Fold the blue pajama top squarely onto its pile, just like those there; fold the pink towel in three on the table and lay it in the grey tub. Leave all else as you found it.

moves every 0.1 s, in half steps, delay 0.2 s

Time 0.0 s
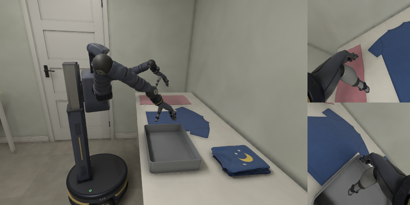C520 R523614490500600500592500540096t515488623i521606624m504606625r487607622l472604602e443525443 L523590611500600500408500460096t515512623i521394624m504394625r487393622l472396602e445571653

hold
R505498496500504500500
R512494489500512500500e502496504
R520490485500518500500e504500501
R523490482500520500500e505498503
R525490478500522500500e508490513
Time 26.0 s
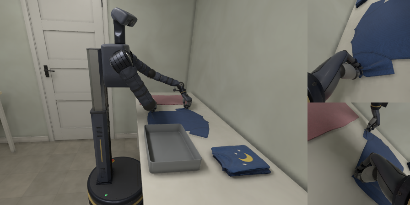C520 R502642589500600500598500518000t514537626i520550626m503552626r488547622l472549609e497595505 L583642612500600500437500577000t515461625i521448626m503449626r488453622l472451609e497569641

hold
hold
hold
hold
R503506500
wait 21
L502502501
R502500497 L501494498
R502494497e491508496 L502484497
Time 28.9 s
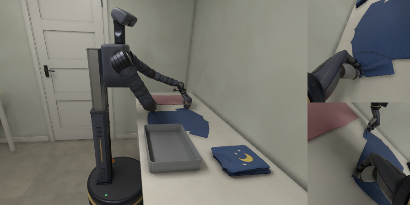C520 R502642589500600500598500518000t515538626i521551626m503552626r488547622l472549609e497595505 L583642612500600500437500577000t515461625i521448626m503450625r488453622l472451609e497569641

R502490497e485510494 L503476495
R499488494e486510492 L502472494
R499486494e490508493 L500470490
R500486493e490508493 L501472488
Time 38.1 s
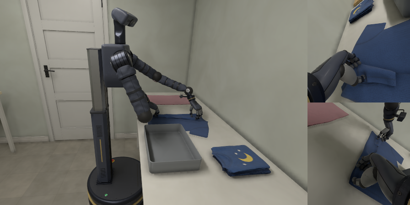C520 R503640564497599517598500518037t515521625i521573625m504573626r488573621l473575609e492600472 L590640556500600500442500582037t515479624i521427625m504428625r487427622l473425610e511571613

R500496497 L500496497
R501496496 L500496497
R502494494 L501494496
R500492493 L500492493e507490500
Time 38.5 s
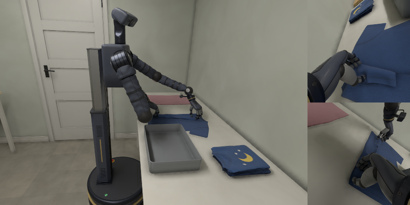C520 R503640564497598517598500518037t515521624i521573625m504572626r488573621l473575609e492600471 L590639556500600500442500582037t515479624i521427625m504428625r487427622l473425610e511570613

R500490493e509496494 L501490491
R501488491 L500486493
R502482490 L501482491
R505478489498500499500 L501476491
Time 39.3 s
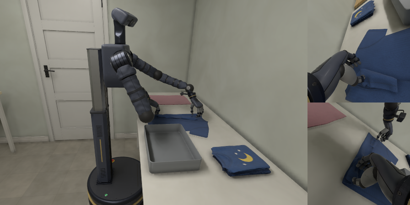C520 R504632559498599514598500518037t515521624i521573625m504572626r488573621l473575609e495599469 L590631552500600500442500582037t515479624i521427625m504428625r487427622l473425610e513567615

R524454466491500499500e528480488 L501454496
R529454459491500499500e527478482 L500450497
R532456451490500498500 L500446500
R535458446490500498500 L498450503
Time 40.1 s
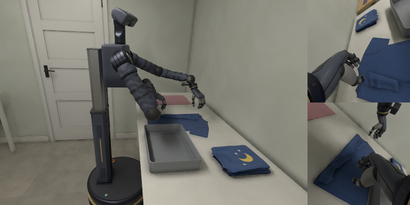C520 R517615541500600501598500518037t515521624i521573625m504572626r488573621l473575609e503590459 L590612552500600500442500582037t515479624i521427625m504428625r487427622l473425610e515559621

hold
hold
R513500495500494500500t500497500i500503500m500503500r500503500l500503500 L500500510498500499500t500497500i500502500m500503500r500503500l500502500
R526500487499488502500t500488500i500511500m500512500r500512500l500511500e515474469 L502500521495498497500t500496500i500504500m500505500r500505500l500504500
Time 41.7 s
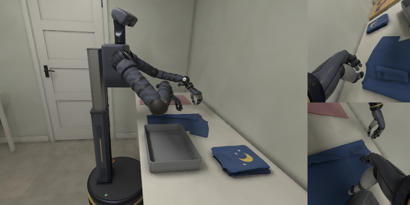C520 R543616531496600496580505560096t515488623i521606624m504606625r487607622l472604603e510571438 L594614569518597482438525574010t516466624i521439625m504444625r488444622l472441610e503567635

R545506509499472502500e523476506 L507518522488494489500
R542508513500472503500e525478513 L505518521488494489500i500504500
R543508515499474502500e526482518 L506518519488496489500t500497499i500501500m500501500
R542508520499474502500 L506522519490496490500t501500500i500502500m499500500
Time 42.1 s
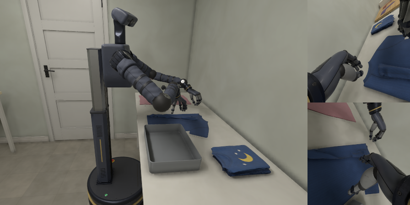C520 R552617532496600495566507575096t515488623i521606624m504606625r487607622l472604603e515566439 L596618574526593474437537569004t515462624i521443625m504444625r488444622l472441610e499572636

R544508528499472502500 L507520515490494490500
R544510535497472500500 L505522513490494490500
R545514541497474500500 L506522512488496489500t500501500
R543516543497474500500 L506522509488496489500m501500500
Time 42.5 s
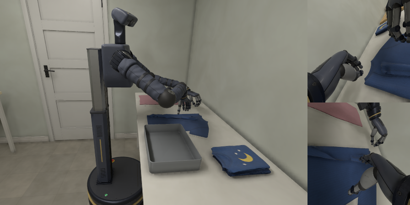C520 R561619538496600492549509587096t515488623i521606624m504606625r487607622l472604603e521564447 L597622577533589468438546563002t516462624i521444625m503444625r488444622l472441610e495578634

R539516542497474500500 L505522506490494490500
R536518540497476500500 L505524506491494491500
R532520537497476500500 L505524506493496495500
R526522533497476500500 L506524502497498498500
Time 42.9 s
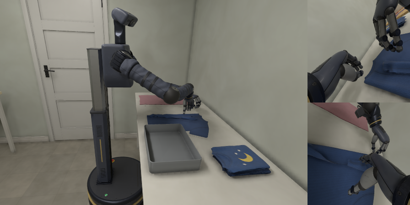C520 R570623547496599489532512594096t515488623i521606624m504606625r487607622l472604603e527563460 L599627579541583462439555557003t515462624i521445625m504444625r488444622l472441610e491584629

R521524529498478499500 L506528499498500499500
R517526521498480499500 L507532497
R511530515498488499500 L508532496
R508536510 L508530496
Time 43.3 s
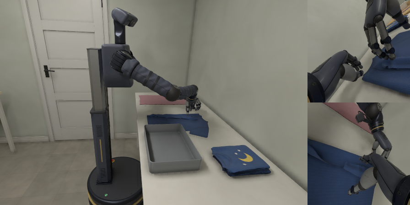C520 R575628553498599487516514598096t515488623i521606624m504606625r487607622l472604603e530564472 L600633579542582461440557556003t515462624i521445625m504444625r488444622l472441610e493586623

R504542508500498500500 L507530497
R503544507 L505526496
R501528506 L502516497
hold
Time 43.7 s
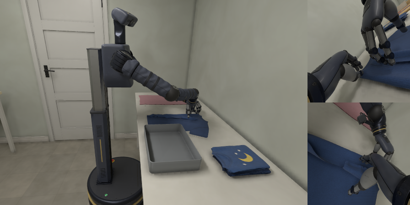C520 R576637555498599486513514598096t515488623i521606624m504606625r487607622l472604603e528568478 L602639578542582461440557556003t515462624i521445625m504444625r488444622l472441610e496586616

hold
hold
R500502497
R501506498 L500504500
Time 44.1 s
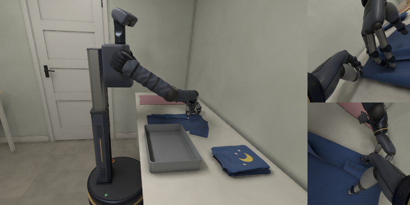C520 R576638555498599486513514598096t515488623i521606624m504606625r487607622l472604603e528568479 L602640578542582461440557556003t515462624i521445625m504444625r488444622l472441610e496586616

R500508500 L500506500
R499506502 L500504500
R500506500 L500504500
R500506500 L500504500t499500501
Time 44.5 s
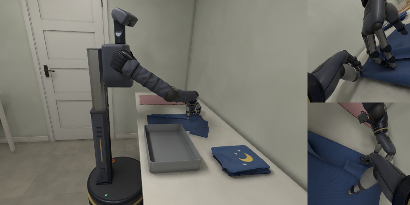C520 R577639555498599486513514598096t515488623i521606624m504606625r487607622l472604603e528569479 L602641578542582461440557556003t516462624i521445625m504444625r488444622l472441610e497586615

hold
hold
hold
hold
Rm500501500 Lt499502500
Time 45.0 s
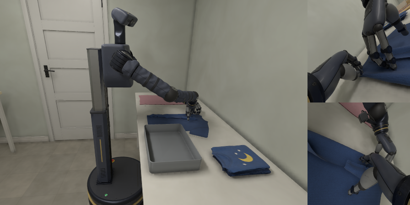C520 R577640555498599486513514598096t515488623i521606624m504606625r487607622l472604603e528569479 L602641578542582461440557556002t515461624i521445625m504444625r488444622l472441610e497586615

hold
hold
hold
Lt499503500
hold
Lt499503501
hold
hold
hold
Rm499500500
hold
Lt500503501
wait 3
Rm501500500
hold
hold
Lt499504500
hold
hold
Rm500501500
hold
hold
R500500493
R498500486 Lt500503501
R498500482
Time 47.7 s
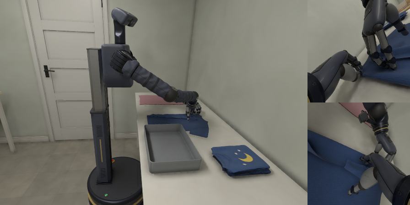C520 R577640555498599486513514598096t515488623i521606624m504607625r487607622l472604603e528569479 L602641578542582461440557556003t515462624i521445625m504444625r488444622l472441610e497586615

R498498482m500499500 Lt499503502
R499498480
R499500477
R499500477
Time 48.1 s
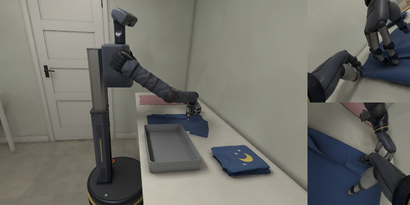C520 R576640551498599486513514598096t515488623i521606624m504607625r487607622l472604603e527569475 L602641578542582461440557556003t515462625i521445625m504444625r488444622l472441610e497586615

R500500476e500494476
R499500477
R499500473
R497500473 Lt500503500
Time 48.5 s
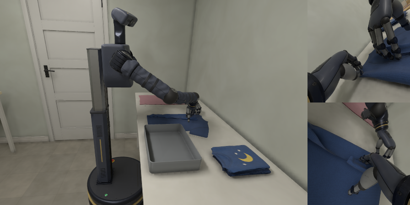C520 R576640546498599486513514598096t515488623i521606624m504607625r487607622l472604603e527568470 L602641578542582461440557556003t515462625i521445625m504444625r488444622l472441610e497586615

R498500472
R498500474
R499500473 L500502500t500504500
R498500472
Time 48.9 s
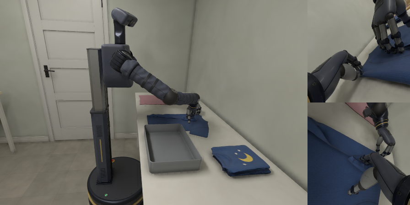C520 R575639540498599486513514598096t515488623i521606624m504607625r487607622l472604603e526568465 L602641578542582461440557556002t515462624i521445625m504444625r488444622l472441610e497586615

R499500470m500499500
R498502472
R498502472m500497501 Lt498503501
R498500472 Lt498503501r500503500l500503500
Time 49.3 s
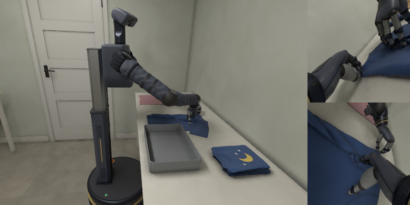C520 R575639534498599486513514598096t515488623i521606624m504609625r487607622l472604603e524568460 L602641578542582461440557556003t516462624i521445625m504444625r488444622l472441610e497586615

R499498473 Lt499497499i500502499m500502499r500506500l500506500
R497500476 Lt500492497i499505498m500503498
R499500477m501500500 Lt501491497m500503499
R499500477 Lt500493498i500504499
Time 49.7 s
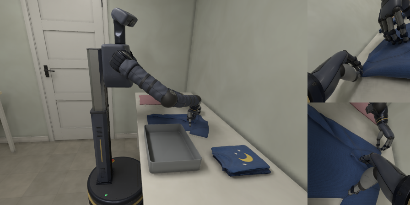C520 R574639529498599486513514598096t515488623i521606624m504606626r487607622l472604603e523568455 L602641578542582461440557556000t516460623i521446625m504445625r487448622l472445610e497586615

R499500477 Lt501493498i500504499m500501500
R499500477m500499500 Lt501494498l500501500
R498500479 Lt499506502i500498501m500497501r500494500l500495500
R498500482
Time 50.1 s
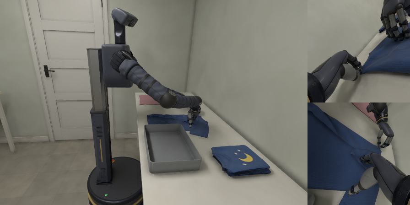C520 R574639524498599486513514598096t515488623i521606624m505607625r487607622l472604603e521568452 L602641578542582461440557556000t516456622i521446625m504447624r488450622l472447610e497586615

R499500484
R499500492 Lt500502501l500498500
hold
R500500500
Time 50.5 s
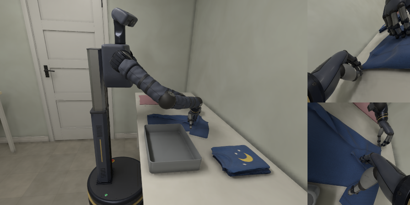C520 R574639520498599486513514598096t515488623i521606624m504607625r487607622l472604603e520568449 L602641578542582461440557556002t514462624i521445625m504445625r488444622l472443610e497586615

hold
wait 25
R500500503 L498490506
R501500506e505494503 L495482514
R501500508 L493478520
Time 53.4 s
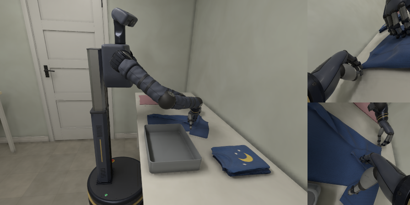C520 R574640520498599486513514598096t515488623i521606624m504606625r487607622l472604603e520568449 L602640578542582461440557556003t515462624i521445625m504445625r488444622l472442610e496586616

R502500511 L492476519e486496537
R502500511 L492472521502500501500e487492542
R502500511 L491470523504502505500
R502500511 L488468524509504509500
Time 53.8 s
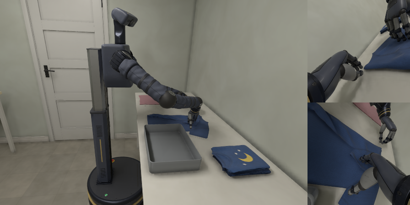C520 R574640522498599486513514598096t515488623i521606624m504606625r487607622l472604603e521567451 L600635582542582462439557556003t515462624i521445625m504445625r488444622l472442610e493586623

R502500511 L488468524510504510500
R501500513 L488466524510504510500
R501500513 L486468524511504512500
R501500513 L484468526511504512500
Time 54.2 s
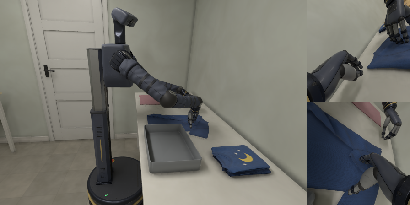C520 R575640525498599486513514598096t515488623i521606624m504606625r487607622l472604603e522567453 L598629588535587466438549561003t515462624i521445625m504445625r488444622l472442610e492581633

R502500511 L483468525511504512500
R504500512 L482470522511502512500
R502500514 L482470522512502511500
R501500513m499501500 L480472522510504510500
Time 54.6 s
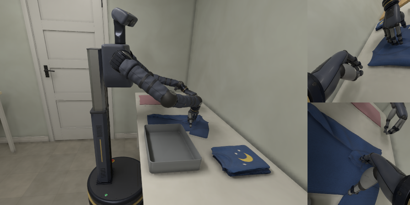C520 R575640527498599486513514598096t515488623i521606624m504606625r487607622l472604603e523568455 L594622593526593473435537566003t515462624i521445625m504445625r488444622l472442610e492573642

R502500511 L481472521509504511500
R503500509 L482476519509504511500
R501500508 L483478517509504509500
R501500508 L483480517507502507500
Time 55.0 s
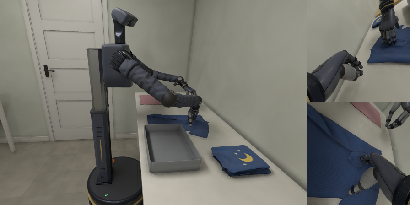C520 R576640530498599486513514598096t515488623i521606624m504606625r487607622l472604603e524568457 L590617598518596480434527570003t515462624i521445625m504445625r488444622l472442610e492567648

R501500508m500501500 L484484513507502507500
L490490508
R499500502m501501499
hold
